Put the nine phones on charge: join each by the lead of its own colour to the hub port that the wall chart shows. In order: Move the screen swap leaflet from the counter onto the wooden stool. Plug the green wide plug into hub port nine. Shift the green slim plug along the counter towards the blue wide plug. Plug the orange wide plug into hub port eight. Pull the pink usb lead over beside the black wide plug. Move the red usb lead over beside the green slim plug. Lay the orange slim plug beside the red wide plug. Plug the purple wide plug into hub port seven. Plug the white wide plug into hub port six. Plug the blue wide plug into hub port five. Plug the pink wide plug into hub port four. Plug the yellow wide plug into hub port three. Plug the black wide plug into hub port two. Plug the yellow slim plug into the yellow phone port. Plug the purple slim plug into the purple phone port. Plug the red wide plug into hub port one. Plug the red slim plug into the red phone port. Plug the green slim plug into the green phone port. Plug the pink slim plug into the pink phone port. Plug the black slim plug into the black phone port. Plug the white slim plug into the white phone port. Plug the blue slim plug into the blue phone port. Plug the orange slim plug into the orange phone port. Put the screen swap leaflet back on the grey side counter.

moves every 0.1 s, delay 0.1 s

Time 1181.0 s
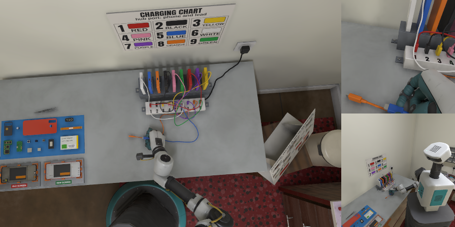C580 R468815273454588509515498599001t516535606i518557609m506545563r490542556l478542551e539752187

R499493500
R499496500
R499498500
hold
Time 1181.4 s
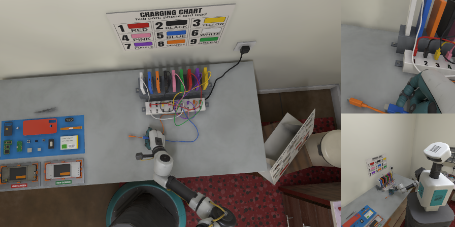C580 R468812273453588509515498599002t517534606i518557609m506545562r490543556l478542551e541750189

R499500499
hold
hold
R499501500
hold
hold
R498501500
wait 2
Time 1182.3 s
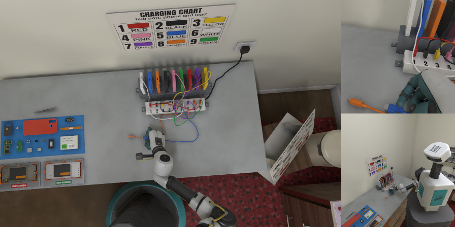C580 R468812273453588509515498599002t517534606i518557609m506545562r490543556l478542551e541749189

hold
hold
R487501502500501499500
R475502503499502498500
R465502504498503498500t502507497
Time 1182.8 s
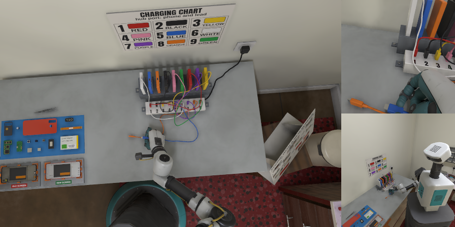C580 R467812274454588510516498599002t517534606i518557609m506545562r490543556l478542551e539752188

R464502503498503498500
R470502503
R479504502499501499500t501507497
R487507501
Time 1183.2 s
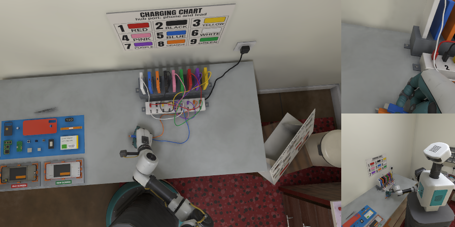C580 R452813276456589509519500598002t517534606i518557608m506545562r490543556l478542551e518767184

R491508500
R496507500
R498506499
hold
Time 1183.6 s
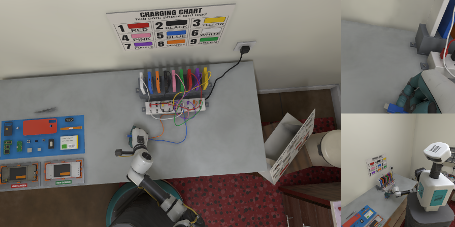C580 R449816276457590509520500598002t517534606i518557608m506545562r490543556l478542551e514768183

hold
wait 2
R500501500500500499500t501506498i501494497
R499502500500499499500t501504499i501495498m500499501r500500501
Ri501496498m500499502r500500502l501499501
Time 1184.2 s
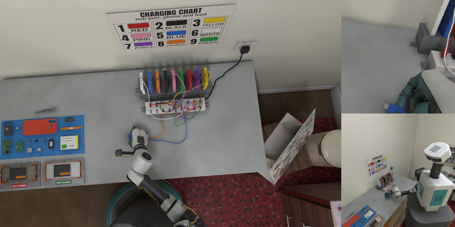C580 R449816276457590509520500598002t517534606i518557608m506545562r490543556l478542551e514769183

Rt501503499m500499503r500499503l501499502
R500502500500500501500t500503499m500499503r500499503l501499503
R499502500501500503500m500500503
R499503499501500506500i500497499r500500502
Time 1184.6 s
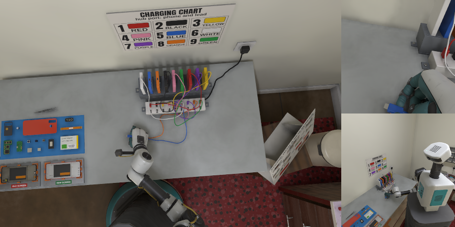C580 R449816276457590509519500598002t517534606i519557608m506544565r490542558l479541553e514768183

R500504499501500507500m500500502l500499501
R500504499501500507500m500500502r500499502l500499501
R500504499501500507500i500498499m500499502l500499502
R500504499501501507500t500502499m500500502r500499502
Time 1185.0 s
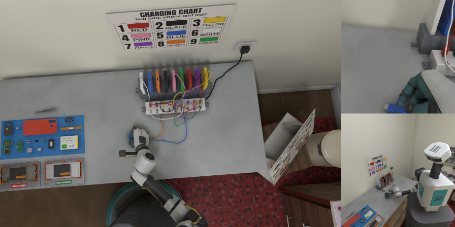C580 R449816276449585510519500598002t517534606i518557608m507544568r490541561l479540555e517767183

R500505499501501507500m500500502
Rt501502500m500500502l501500501
R499504500500500502500r500500501
hold
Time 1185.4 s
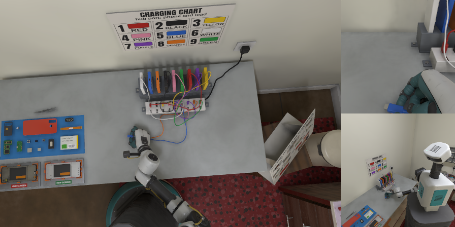C580 R449816276441580512519500598001t517534606i518557608m507544570r490540562l479539556e520766182

Rm500500501r500500501l500500501
R500503500500500499500
hold
hold
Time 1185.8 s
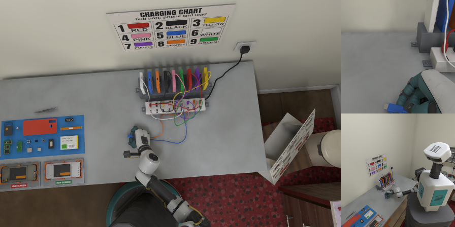C580 R449817276441580512519500598002t518534606i518557608m507543571r490540563l479539558e520766182

R499503499
Rt500503499i501497499r500500501
Rt500507497i501493497r499500500
R499502500t501511495i502489495m500501498r500501498l500501498
Rt501514493i502487493m500500497r500500497
Rm500500497r500500497l501501498
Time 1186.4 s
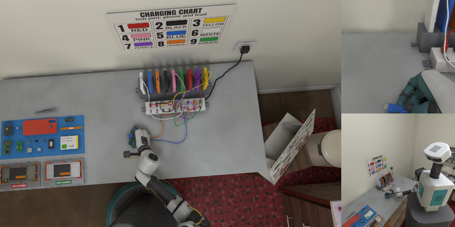C580 R449817276441580512519500598001t518534606i519556608m507543571r490541563l479540557e520766182

Rm500500497r500500497l501501498
R499501499m500500497l501501498
R499500499m500500497r500501497l500500498
R499499500t502512494i497489494m500500497l500500498
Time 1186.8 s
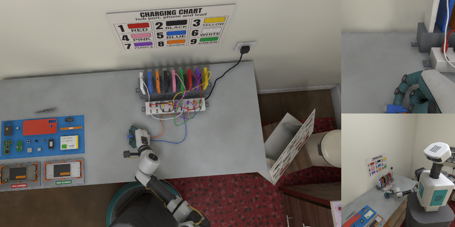C580 R449817276441580512519500598001t516534607i523556608m507544567r490541560l479541554e520766182

R499496500t502508496i497493496r500501497l500500498
R499494500t502507497i498494496m500501498l500501498
R499492499
R499491499m500501499r499501499
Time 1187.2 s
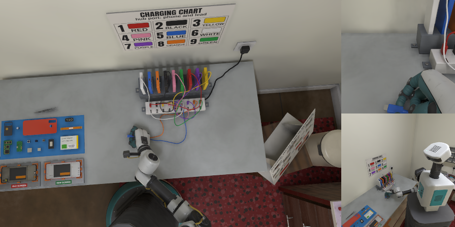C580 R449815276441580512519500598001t517534607i519556608m507544564r490542556l478541552e520766183

R499491500
R499491500
R499494500
R499496500
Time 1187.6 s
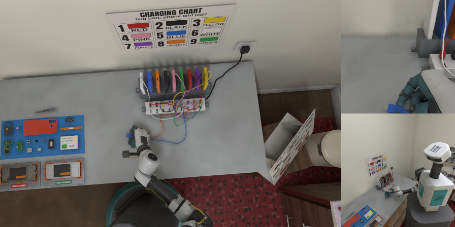C580 R449811276441580512519500598001t517534607i519557608m507545563r490543556l478542551e522765184

hold
hold
hold
R499494499
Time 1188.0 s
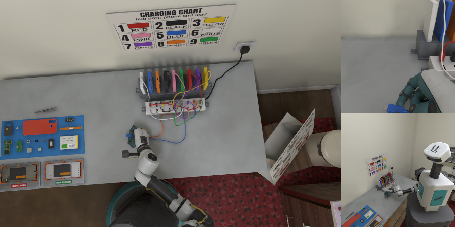C580 R449810276441580512519500598001t517534606i519557608m507545563r490543556l478542551e523764184

R499486499
R499477500
R500472500501500499500
R501470502505500492500
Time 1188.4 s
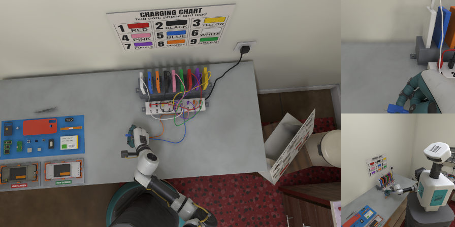C580 R449801276442580512519499598001t517534606i519557608m507545563r490543556l478542551e527761187

R503471505510500483500
R507469510513500474500i501493496
R512467514513500469500t502509496i502491496
R516465518511501466500t502510495i502490495
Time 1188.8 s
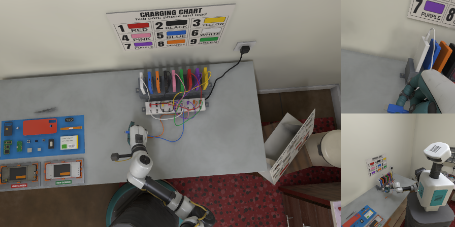C580 R452789280466591524516480597001t517534607i518557608m507545563r490543556l478542551e524763188

R519464521508502465500t502511494i502489494
R521464524505503464500t502513494i502488493
R522463525504504463500t502514493i502487492
R522465527503504462500
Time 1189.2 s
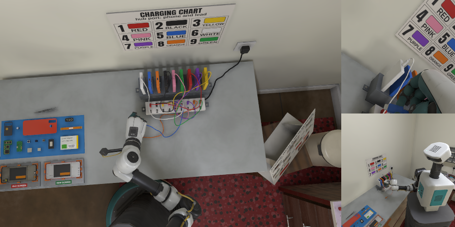C580 R463774289514593534505465594001t517535606i518556608m507545563r490543556l478542551e511768197

R521467529502504463500
R519473535500504463500
R517481540499504465500
R512493547499503474500
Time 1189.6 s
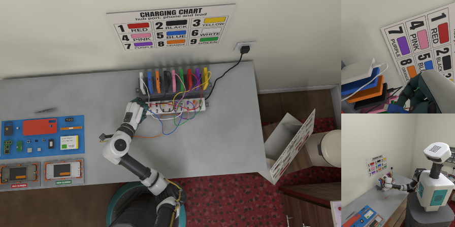C580 R474760302561573532492466594001t517535606i518556608m507545563r490543556l478542551e498767210

R506504551499501485500
R503511554500500493500
R502514552499500498500
R500517541492499500500
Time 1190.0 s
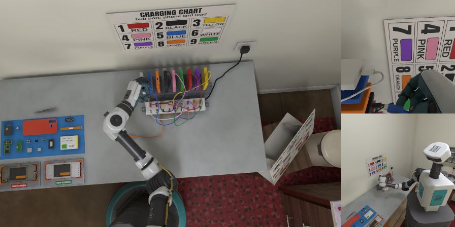C580 R478761324576559529488470595001t517535606i518556608m507545563r490543556l478542551e489762223

R498519528485499500500
R497517517484499500500
R498512511487499500500
R499506505
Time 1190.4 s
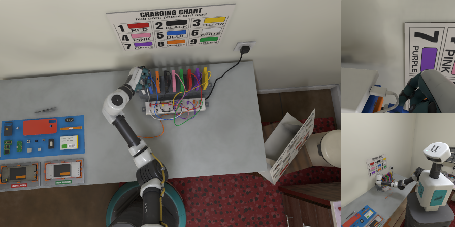C580 R478769335576563515487491599001t517535606i518556608m507545563r490543556l478542551e478754234

Rt501512494i502489493
Rt501508497i502492496
R499500499500500500500t501506497i501493496
hold
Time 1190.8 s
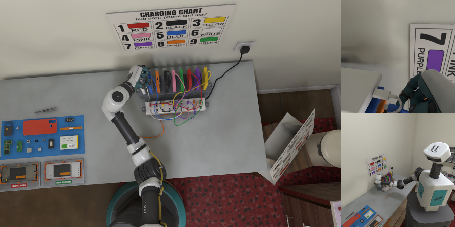C580 R478769336576563515487493599001t517534607i519556608m507545563r490543556l478542551e478753234

Rt501507497
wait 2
R500500498
hold
R501500498
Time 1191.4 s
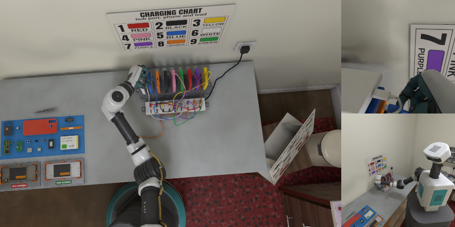C580 R478769336576563515487493599002t517534607i518556608m507545563r490543556l478542551e478753234

hold
R500500499
hold
R500501499500502499500
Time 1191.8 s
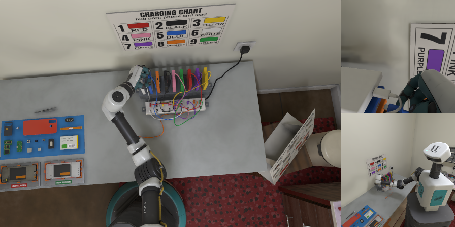C580 R478769336576563515487493599002t517534607i518556608m507545563r490543556l478542551e478753234

R500502499500506496500
R499503500500506495500
R499505499
R500505499501501499500
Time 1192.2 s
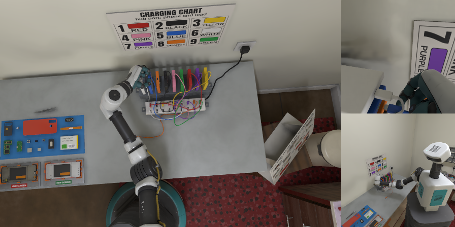C580 R478770336580560510493494600002t517534607i518556608m507545563r490543556l478542551e474752235

R500504499
R500503499
hold
R500502499
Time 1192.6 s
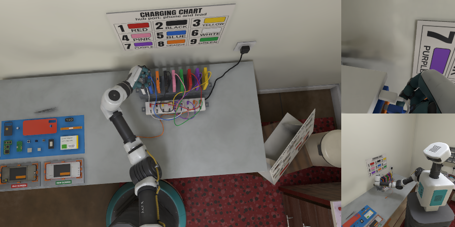C580 R478771336580559510493493600002t517534607i518556608m507545563r490543556l478542551e474752235

hold
R499501499
R499501498
hold
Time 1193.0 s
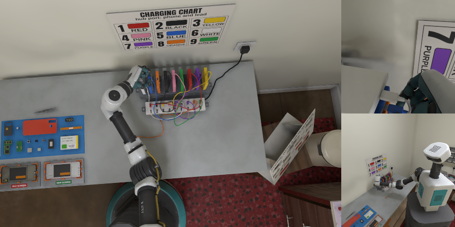C580 R478772336580559510493493600002t517534607i518556608m507545563r490543556l478542551e474752235

R500502499
hold
hold
Rt501509496
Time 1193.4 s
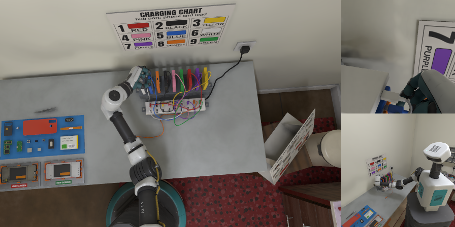C580 R478772336580559510493493600001t516534607i518556608m507545563r490543556l478542551e474752235

Rt501508496
Rt502509496i502492496
Rt501507497i501493496
hold
Rt502511495i502490494
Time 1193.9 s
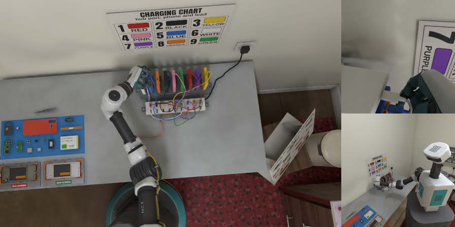C580 R478772336580559510493493600001t516534606i518556608m507545563r490543556l478542551e474752235

R500501498501498500500t502510496i502491495
R500502498502499500500
R500503498502502500500t502511495i501489494
R500503498502503500500t503513493i502487492
